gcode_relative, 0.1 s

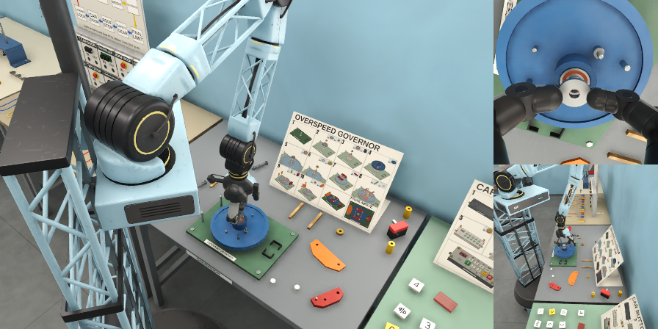R 323 196 98, 1 0 -100, 51 86 1, 22, tips 0 -25 158, 30 99 175, 0 21 160, -30 95 176. Base. Camera 132 -741 1151, 17 73 -66, 97 -22 0

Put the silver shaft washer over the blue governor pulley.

G91 G1 X0.3 Y0.1 Z-3.2 A0.0 B0.0 C0.0 S7.3
